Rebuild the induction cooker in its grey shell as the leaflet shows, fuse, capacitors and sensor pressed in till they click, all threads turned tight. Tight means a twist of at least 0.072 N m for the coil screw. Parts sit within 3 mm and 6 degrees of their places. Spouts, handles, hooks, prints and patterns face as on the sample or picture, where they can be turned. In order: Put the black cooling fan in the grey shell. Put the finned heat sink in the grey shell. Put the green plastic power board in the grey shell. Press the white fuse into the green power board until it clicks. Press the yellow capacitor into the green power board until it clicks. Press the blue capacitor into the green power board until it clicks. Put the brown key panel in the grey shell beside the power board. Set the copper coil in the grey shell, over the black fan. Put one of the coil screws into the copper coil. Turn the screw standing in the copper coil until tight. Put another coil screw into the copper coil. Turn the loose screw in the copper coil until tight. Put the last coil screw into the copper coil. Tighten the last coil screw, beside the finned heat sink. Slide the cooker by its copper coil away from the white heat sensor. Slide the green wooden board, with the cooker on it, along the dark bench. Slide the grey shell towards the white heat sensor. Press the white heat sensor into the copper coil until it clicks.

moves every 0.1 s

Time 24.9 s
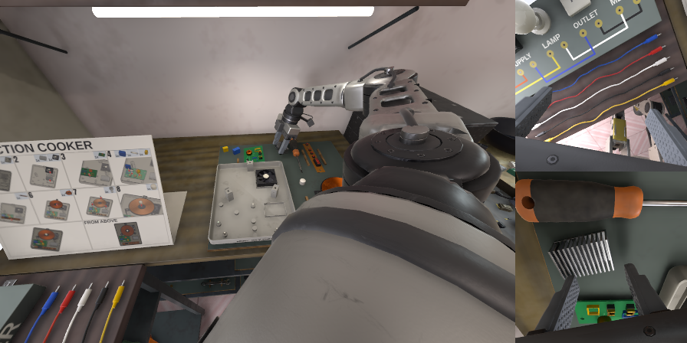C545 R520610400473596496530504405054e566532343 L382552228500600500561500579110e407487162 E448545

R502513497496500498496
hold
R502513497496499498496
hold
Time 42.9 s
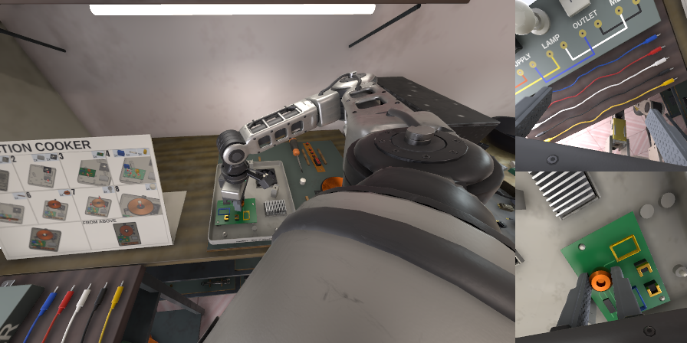C545 R485610327500600500483500402024e551536347 L382551228500600500561500579110e407487161 E448545

hold
hold
R500501500500500500510
R500501500500500500506
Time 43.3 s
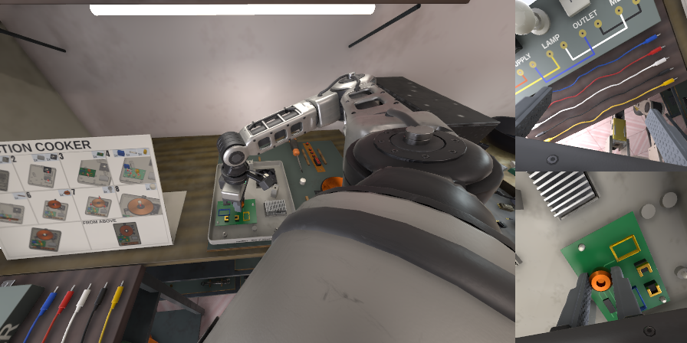C545 R485610327500600500483500402027e551536347 L382551228500600500561500579110e407487161 E448545

hold
hold
R500498500
R500490500
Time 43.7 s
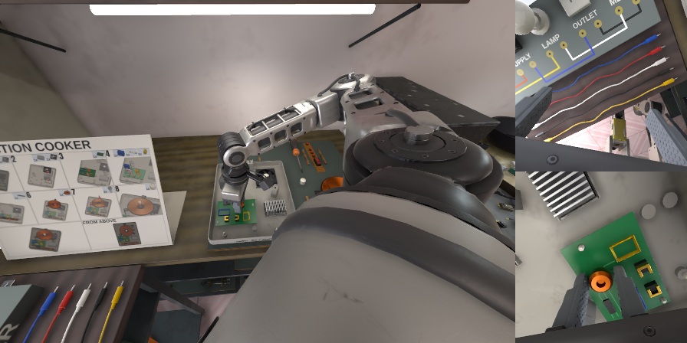C545 R485610327500600500483500402030e551536347 L382551228500600500561500579110e407487161 E448545

R499481501500499500500
R498473507500493500500
R497469514500485500508
R495479522500477500500
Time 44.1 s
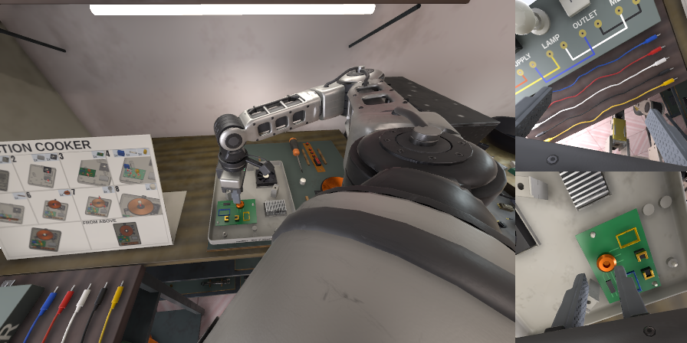C545 R484601329500600500490500400032e553533347 L382551228500600500561500579110e407487161 E448545

R493493529500471500500
R492500532500468500500
R492501531500467500500
R492501531500467500500
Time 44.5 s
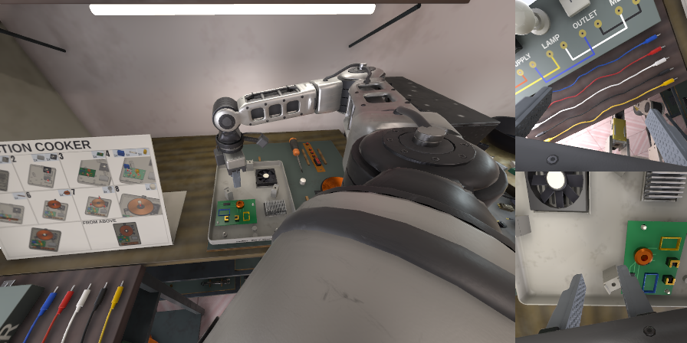C545 R481598343500600500539500408038e552532347 L382551228500600500561500579110e407487161 E448545

R492500531500467500500e491496503
R492500531501467500500
R492500532501467501500
R492500531500467501500
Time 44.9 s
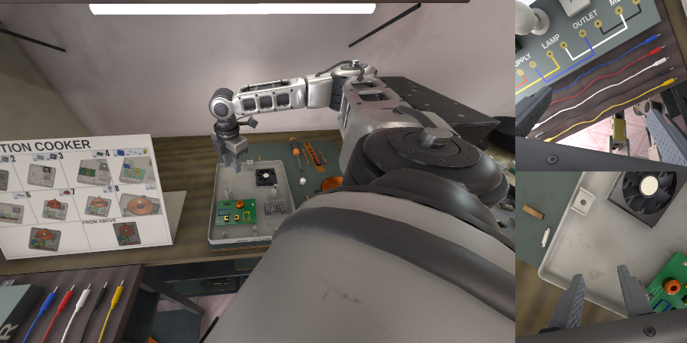C545 R477597355500600500574500433038e548531349 L382551228500600500561500579110e407487161 E448545

R492500531500467500500
R492500531501467500500
R493502531501467500500
R494508527500471500500
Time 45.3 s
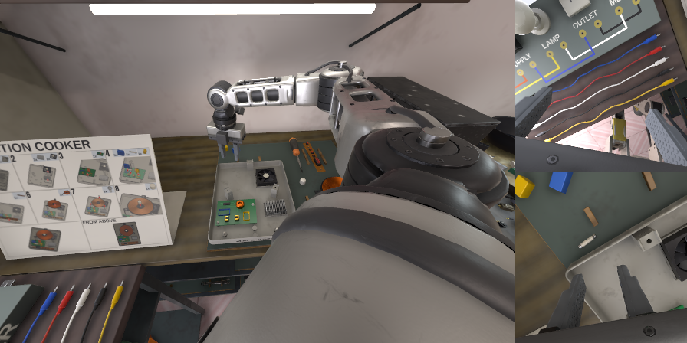C545 R474598371500600500599500483038e542532350 L382551228500600500561500579110e407487161 E448545

R495514521500477500500
R497516512501487501500
R499514504
R500509500500499500500
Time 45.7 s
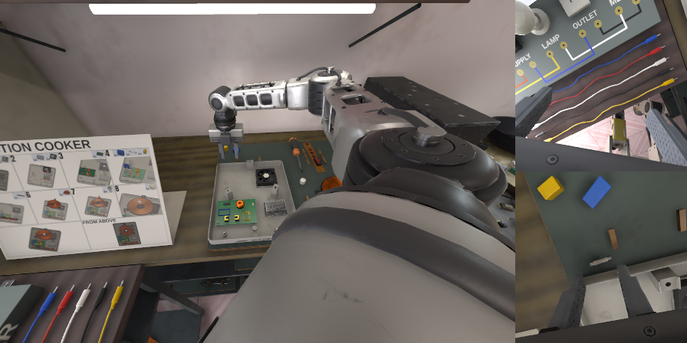C545 R472604376500600500600500505038e538535350 L382551228500600500561500579110e407487161 E448545

hold
hold
hold
R500503500496498500500
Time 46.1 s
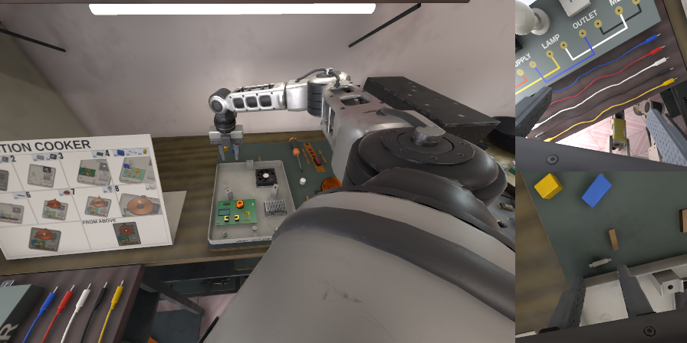C545 R472605376500600499600500506038e537535350 L382551228500600500561500579110e407487161 E448545

R500506501490496500500
R500509501487495499500
R500510501485494498500
R501511501485493498500
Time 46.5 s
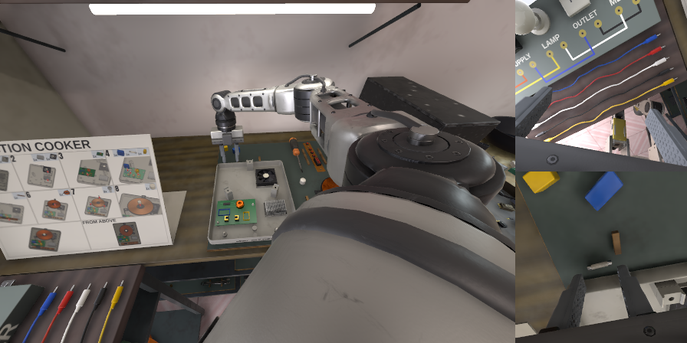C545 R472609377503598478599500514038e530538350 L382551228500600500561500579110e407487161 E448545

R501511500486494498500
R501512498490496498500
R501512497495498499500
R501508498
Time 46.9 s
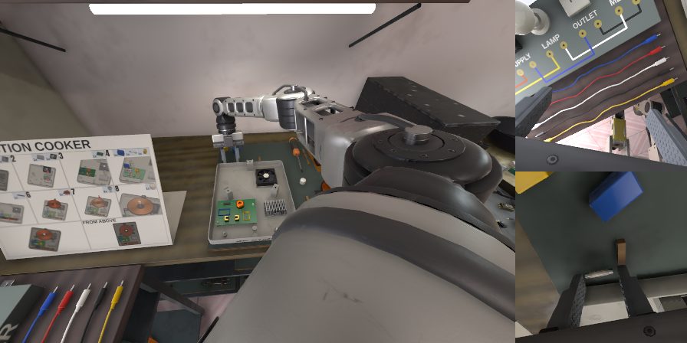C545 R473614376506594466598500519038e521543348 L382551228500600500561500579110e407487161 E448545

Re500497500
hold
R500500500500500500495
hold
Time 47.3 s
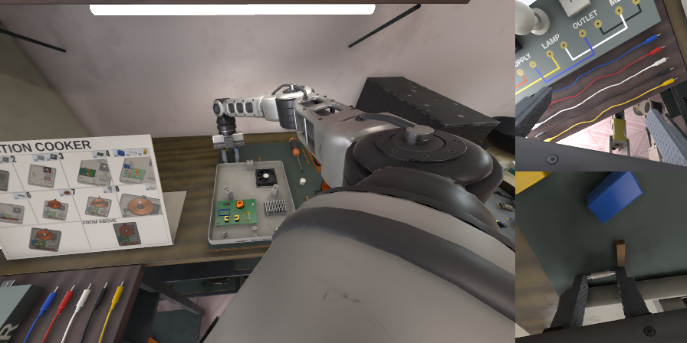C545 R473614376506594466598500519033e521542348 L382551228500600500561500579110e407487161 E448545

R500500500500500500495
hold
R500500500500500500495
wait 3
R504494501
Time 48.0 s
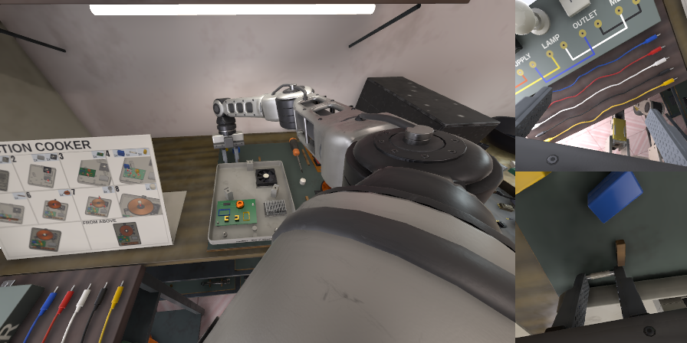C545 R473614376507594466598500519031e521542348 L382551228500600500561500579110e407487161 E448545

R510489504
R520491507
R528497509
R532501510
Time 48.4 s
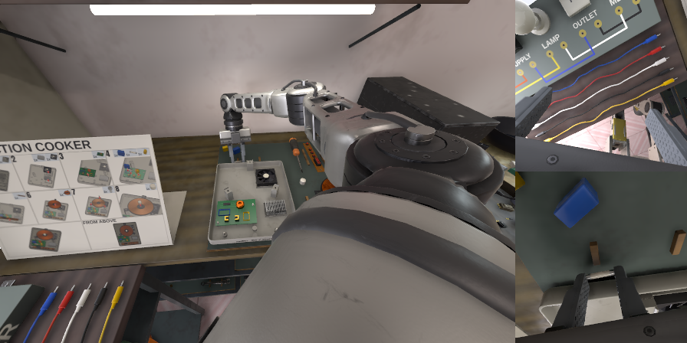C545 R481611379506594466598500519031e528540349 L382551228500600500561500579110e407487161 E448545

R529503510
R519506506
R508509502
R502507501
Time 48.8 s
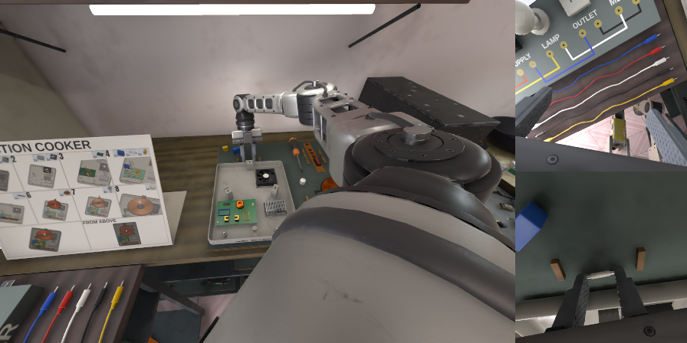C545 R489613381506594466598500519031e533541349 L382551228500600500561500579110e407487161 E448545

hold
R499500500
hold
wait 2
R500500500500500500510
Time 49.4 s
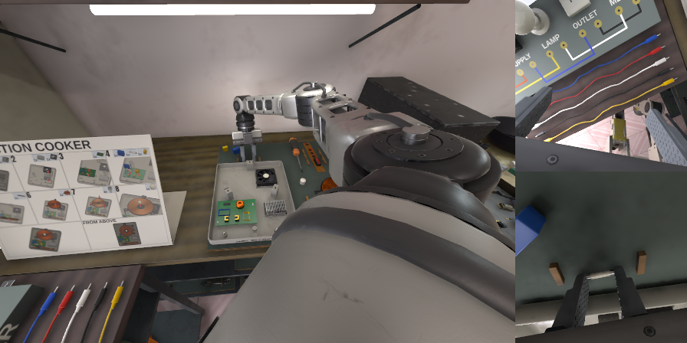C545 R489614382507594466598500519031e532541349 L382551228500600500561500579110e407487161 E448545

R500500500500500500506
hold
hold
R500495500
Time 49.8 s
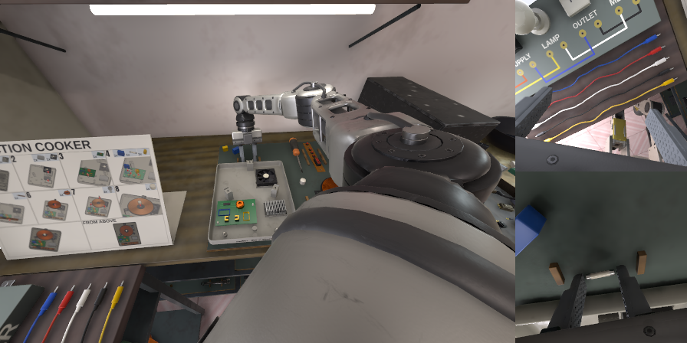C545 R489614382507594466598500519037e532541349 L382551228500600500561500579110e407487161 E448545

R500485500
R499477500503505500500
R497475501507514501500
R495481501511521501481
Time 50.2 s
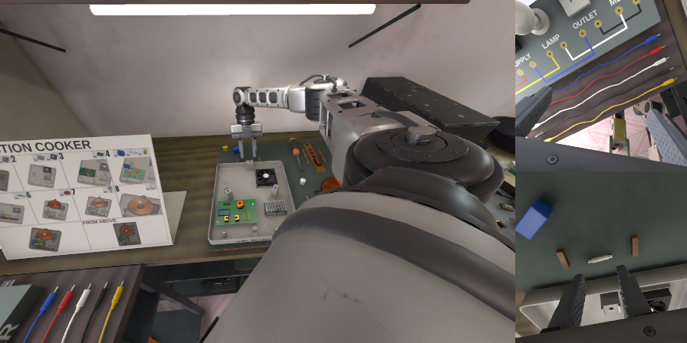C545 R489607382504595469599500514037e538537350 L382551228500600500561500579110e407487161 E448545

R495492502514527499500e524488498
R494499502515530498500
R495500502514530497500
R496500502514531495500
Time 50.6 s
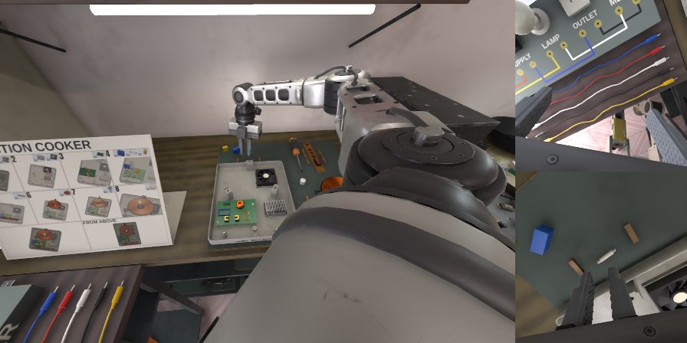C545 R486604383498600493595500468018e547533349 L382551228500600500561500579110e407487161 E448545

R497500501514531493500
R498500501513531491500
R499500500511531490500
R499499499510531488500
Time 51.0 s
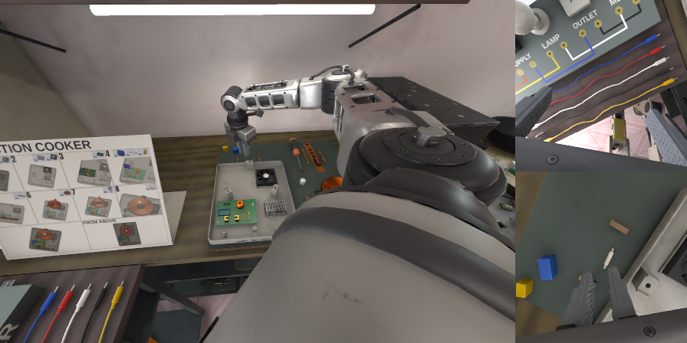C545 R485604383511599511570500428018e544533349 L382551228500600500561500579110e407487161 E448545

R499499499509531487500e470499504
R500499498508529487500
R500499498506526488500
R500499497503520490500
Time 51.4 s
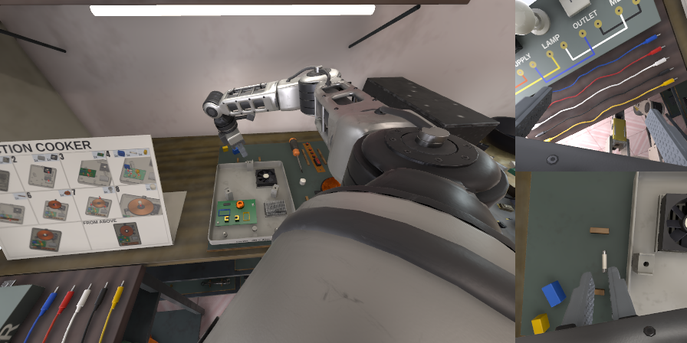C545 R485603382535593512533500405018e531534350 L382551228500600500561500579110e407487161 E448545

R500499498502514493500
R500500499501508496500
R500500499
hold
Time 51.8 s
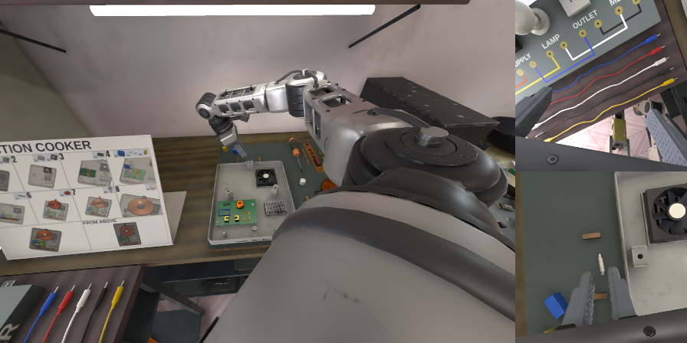C545 R485603382543590508519500402018e526535350 L382551228500600500561500579110e407487161 E448545

hold
hold
R504508501
R507516502500501500500
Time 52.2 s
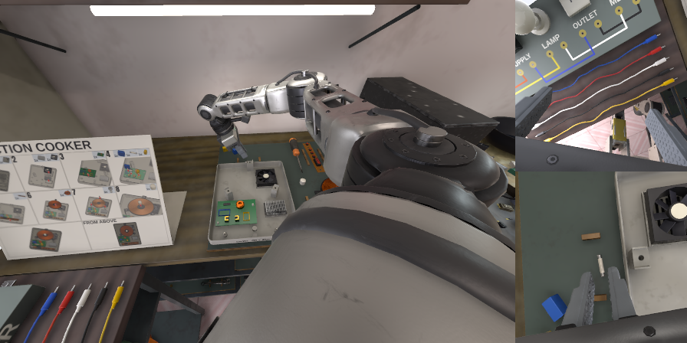C545 R486605382543590508519500402018e526536350 L382551228500600500561500579110e407487161 E448545

R510521503500502500500
R510521502
R508517502
R505512501
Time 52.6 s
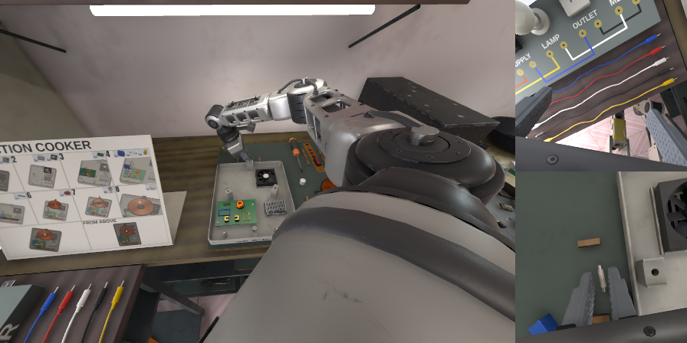C545 R490613383543590508517500402018e527539350 L382551228500600500561500579110e407487161 E448545

R503506501
hold
hold
R500501500500501500495
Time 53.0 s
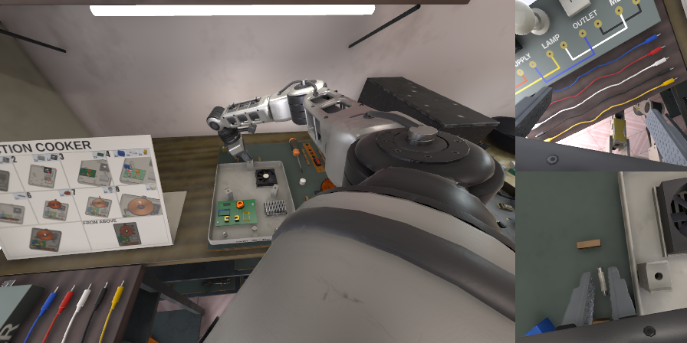C545 R490614383543590508517500402018e528540350 L382551228500600500561500579110e407487161 E448545

hold
R500501500500500500496
hold
R500501500500500500497
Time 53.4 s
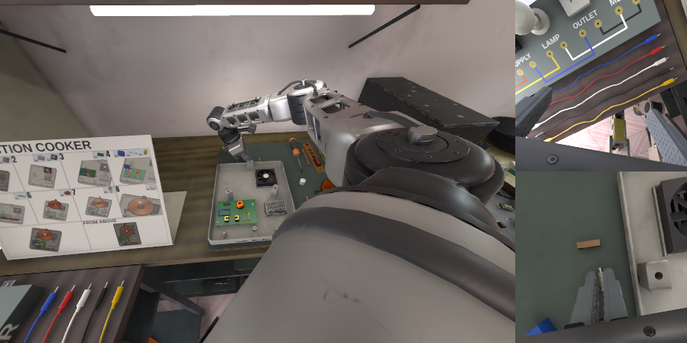C545 R490614383543590507517500401005e528540350 L382551228500600500561500579110e407487161 E448545

hold
hold
hold
R500491500
R500479499500500500505
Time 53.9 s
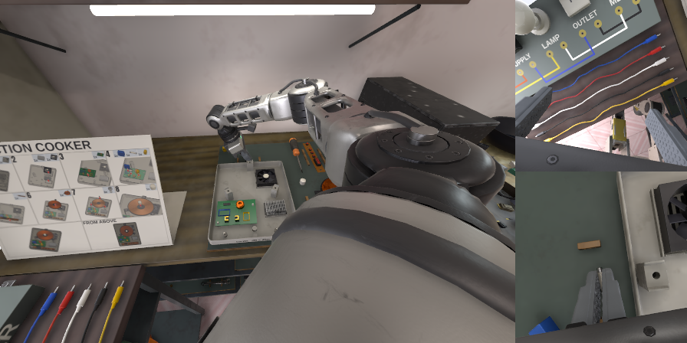C545 R490612383543590508517500401005e528539350 L382551228500600500561500579110e407487161 E448545

R499464494
R498456485e512481502
R495468466500501500500e513484501
R493486447499502500500
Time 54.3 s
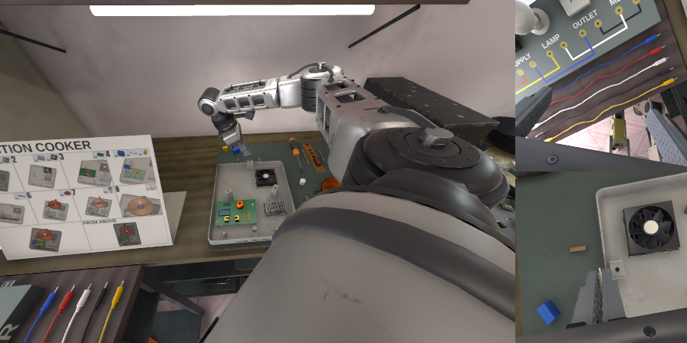C545 R489598375542590508516501401005e533532350 L382551228500600500561500579110e407487161 E448545

R492497439499502499500
R491500438499503499500
R491501437499503500500
R491501437499503500500
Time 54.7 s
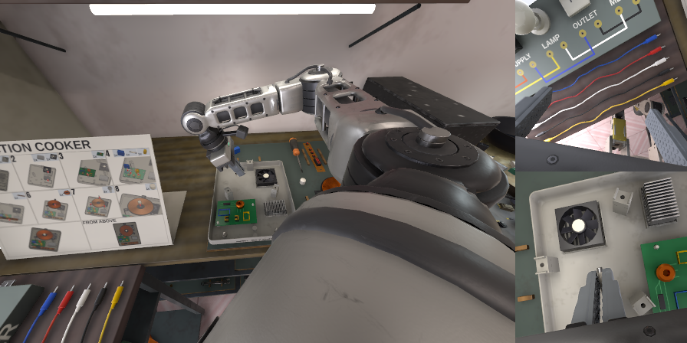C545 R486596348543590506513501401005e533533350 L382551228500600500561500579110e407487161 E448545

R491501436e481503500
R491502437499502500500
R492505444499503500500
R494510454
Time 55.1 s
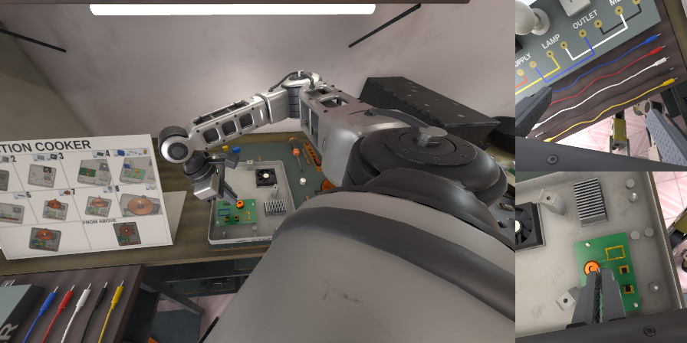C545 R482597320543590505510501400005e523536350 L382551228500600500561500579110e407487161 E448545

R496513472
R498514488
R499510496
R500504499
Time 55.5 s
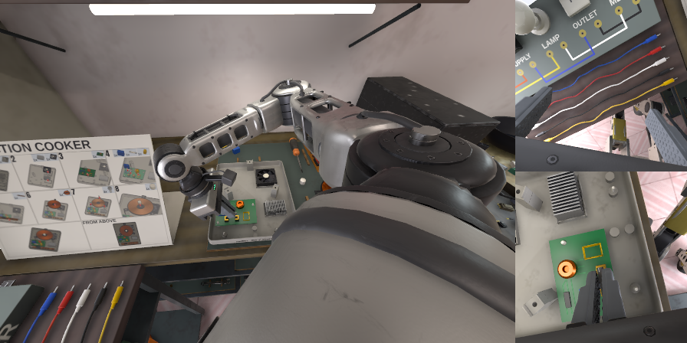C545 R481602315543590504509500400005e518539349 L382551228500600500561500579110e407487161 E448545

hold
hold
R499505500
R499510501
R500511500
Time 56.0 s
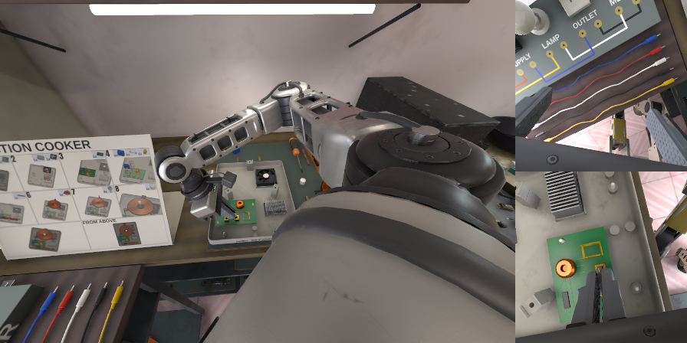C545 R481604315543590504509500400005e518540348 L382551228500600500561500579110e407487161 E448545

R500509500
R500507500
R500506500
hold
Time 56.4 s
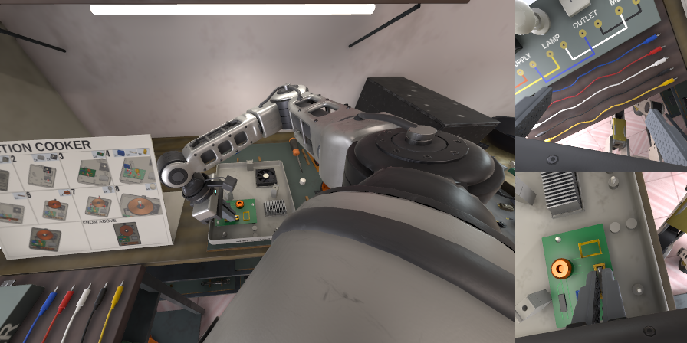C545 R481607315543590504509500400005e518542348 L382551228500600500561500579110e407487161 E448545

hold
R500507500
R500510500
R500513500
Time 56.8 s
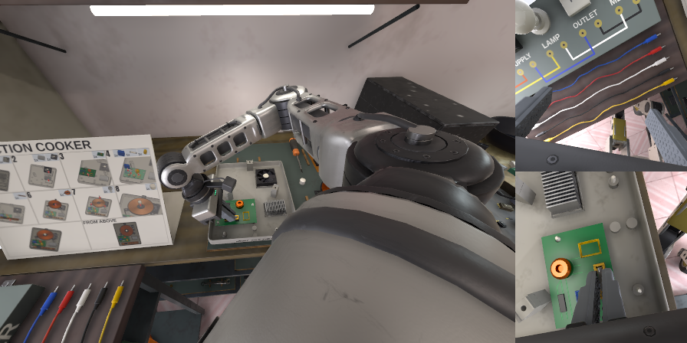C545 R481607315544590504509500400005e517542348 L382551228500600500561500579110e407487161 E448545

R501515500
R501514500
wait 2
R501507500500501501490
R501501500500501501510
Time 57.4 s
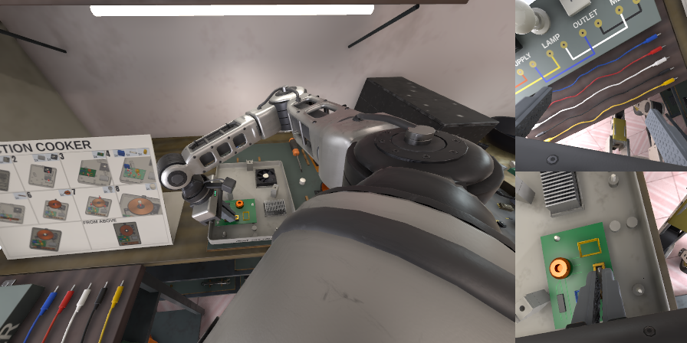C545 R481608315544590505509501400005e517542348 L382551228500600500561500579110e407487161 E448545

R501500500500500501508
hold
hold
R500498500
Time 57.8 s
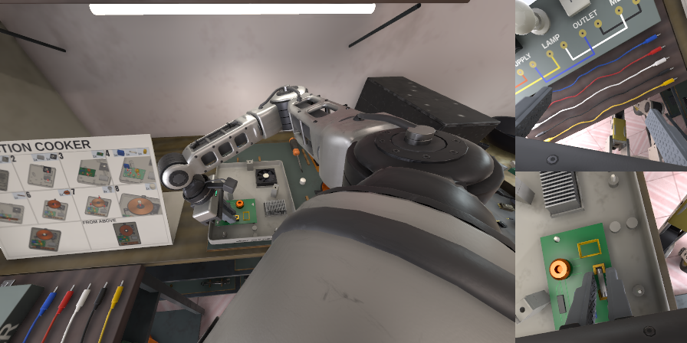C545 R481608315543590505509501400013e518542348 L382551228500600500561500579110e407487161 E448545

R500490500
R499481503500499500500
R497475516499491500500e503482503
R494475531499481501522e507471505
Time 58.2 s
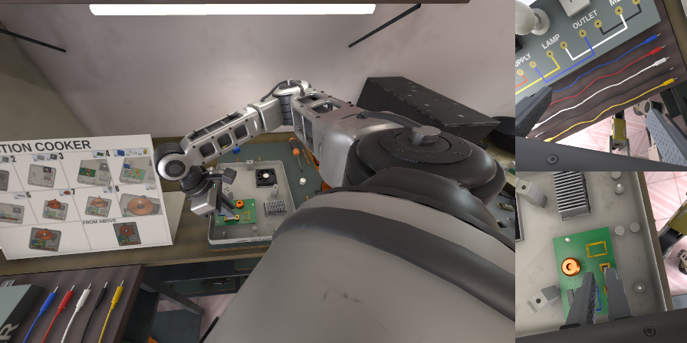C545 R480601318543590507515500401013e519538349 L382551228500600500561500579110e407487161 E448545

R492485544499474503500e511474504
R490495552499469503500
R490500555499466503500
R489501555499465503500
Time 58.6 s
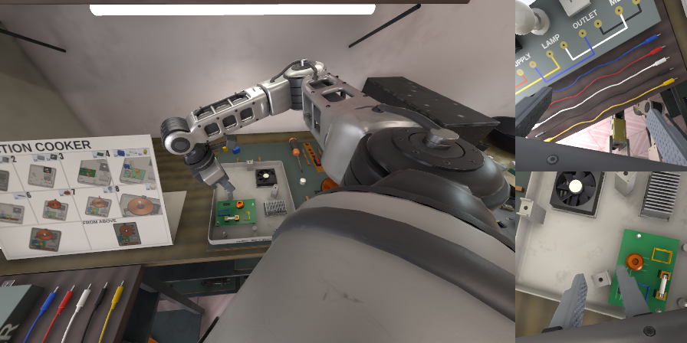C545 R477597336534592520551500414035e525530350 L382551228500600500561500579110e407487161 E448545

R489501555498465503500
R488500554498466502500
R488500554498466502500
R488501554497465502500
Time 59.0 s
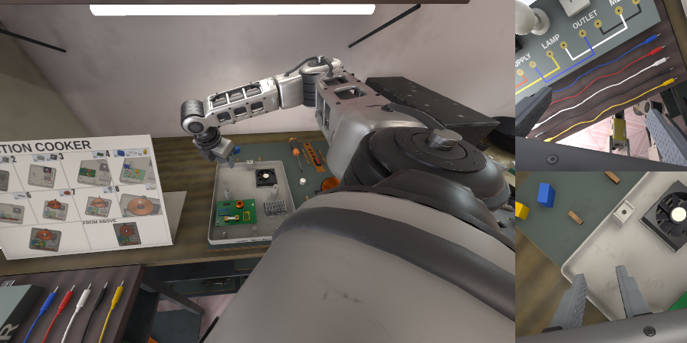C545 R471597363515594531590500456035e533529351 L382551228500600500561500579110e407487161 E448545

R488501553497465502500e510497500
R489501552497465501500e504496500
R488500552497465501500
R488501551497467500500
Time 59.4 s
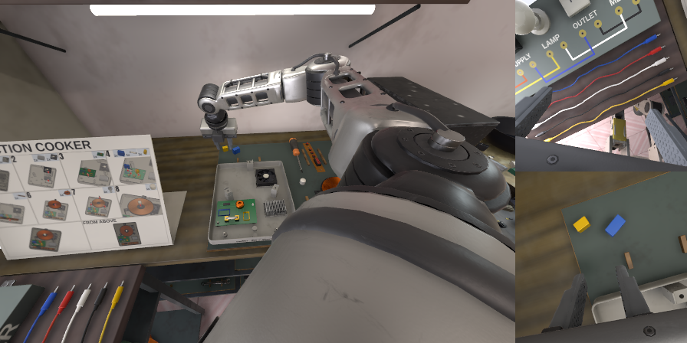C545 R467597383500596530600500501035e535528350 L382551228500600500561500579110e407487161 E448545

R490509544498471500500
R492516534498476500500
R495518520499486500500
R497517506
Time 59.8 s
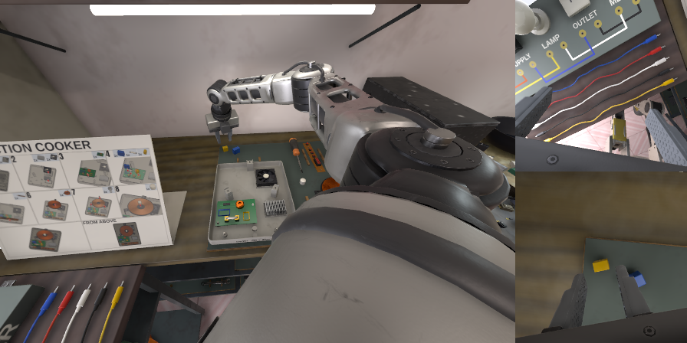C545 R463602401490597524591500540035e528532350 L382551228500600500561500579110e407487161 E448545

R498511500500499501500
hold
R500501500500500500500
hold
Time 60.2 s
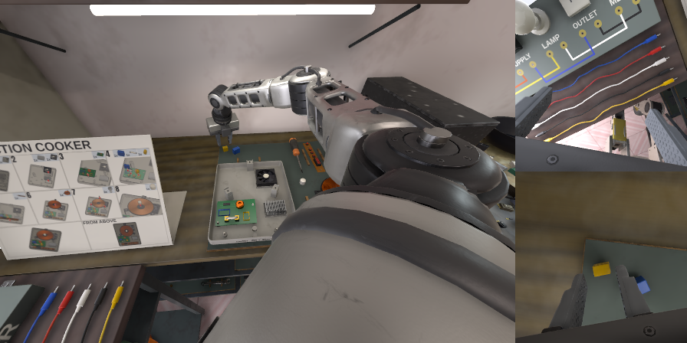C545 R463605401489597524591500541035e527534350 L382551228500600500561500579110e407487161 E448545

R500502500
R499509502500502500500
R499516504500503500500
R499517504500503500500
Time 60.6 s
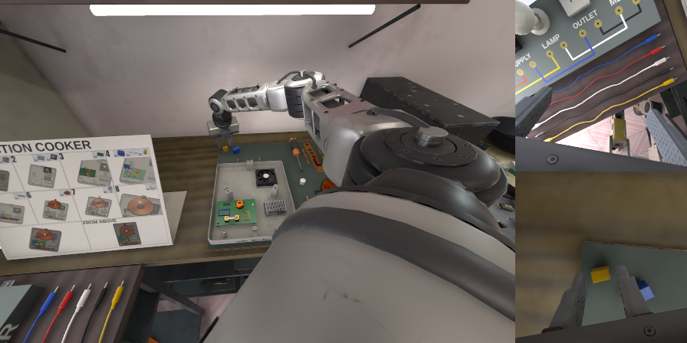C545 R463610402490597524592500539035e525535350 L382551228500600500561500579110e407487161 E448545

R499514503
R499508501
hold
hold
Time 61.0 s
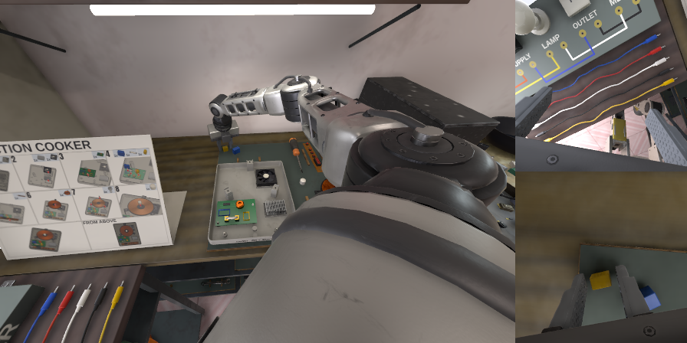C545 R462613403490597524593500538035e523538350 L382551228500600500561500579110e407487161 E448545

R500500500500500500492
hold
R500500500500500500492
hold
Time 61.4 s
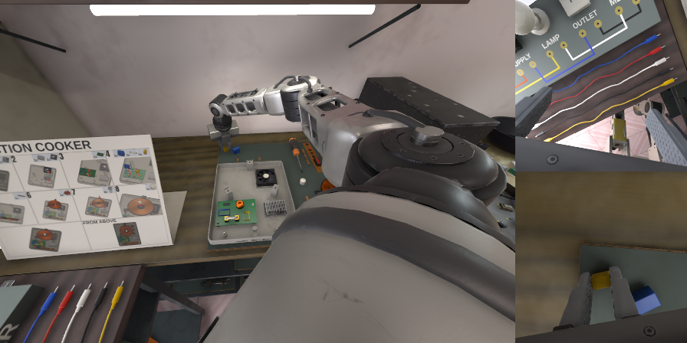C545 R462613403490597524593500538021e523538350 L382551228500600500561500579110e407487161 E448545

R500500500500500500492
hold
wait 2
R500491500
R500480500
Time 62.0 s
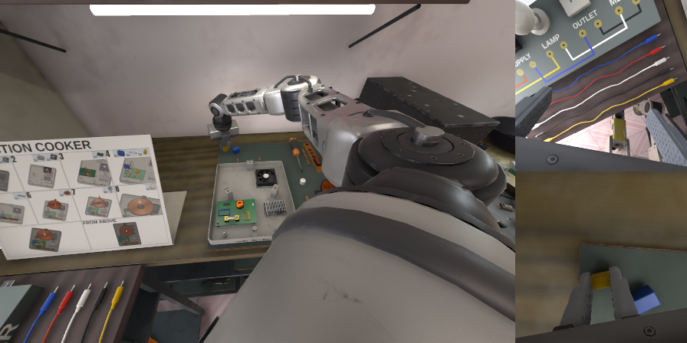C545 R462611403490597524593500538021e524537350 L382551228500600500561500579110e407487161 E448545

R501466497500502500500
R503458491500506500500e513478503
R509467476500516500500
R514485460500526499500
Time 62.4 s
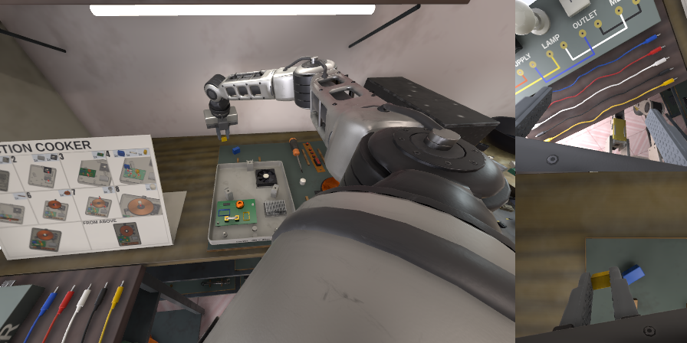C545 R464596398493596525596500526021e531529351 L382551228500600500561500579110e407487161 E448545

R517496452500530499500
R518500450499532500500
R518501450499532500500
R517501450499532500500
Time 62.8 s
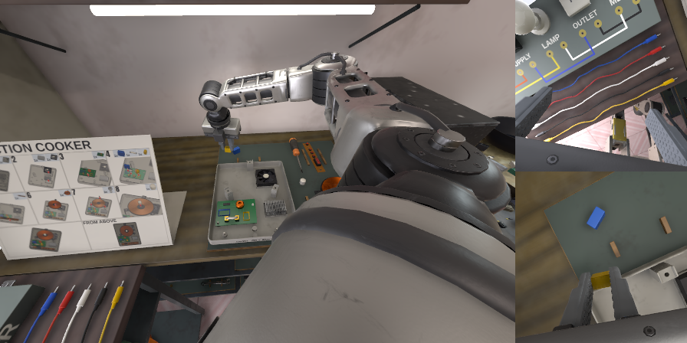C545 R471595379503596526599501486021e539528350 L382551228500600500561500579110e407487161 E448545

R517501450499532500500e505498500
R517501449499532499500e502499501
R517501449499533499500e501501501
R517502448499533499500e500502501
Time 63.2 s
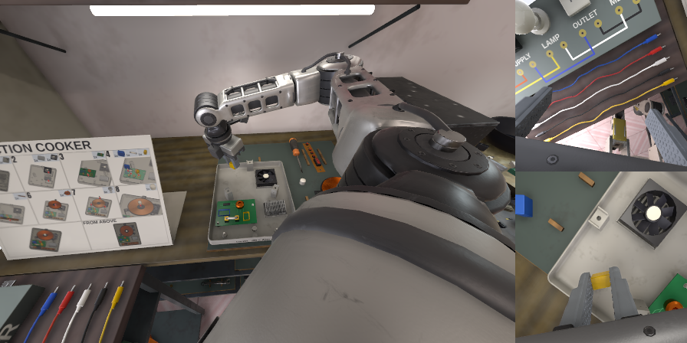C545 R479595355516597521577501437021e541528350 L382551228500600500561500579110e407487161 E448545

R517501448499532500500e499501500
R517501448499532500500
R517501448499532499500
R515502449499531499500
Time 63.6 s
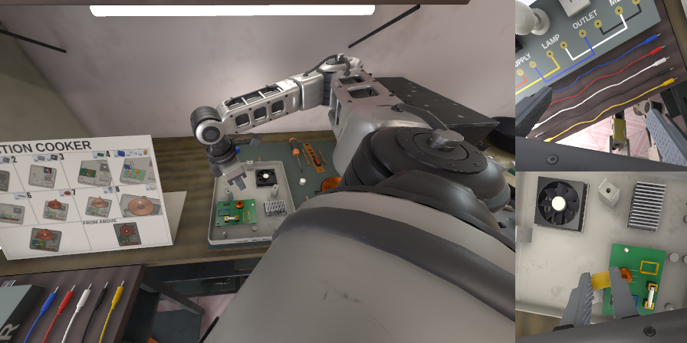C545 R486595335523597512544501410021e541529350 L382551228500600500561500579110e407487161 E448545

R512509457499527500500
R509516467499520500500
R506519481499511500500
R502516494499504500500
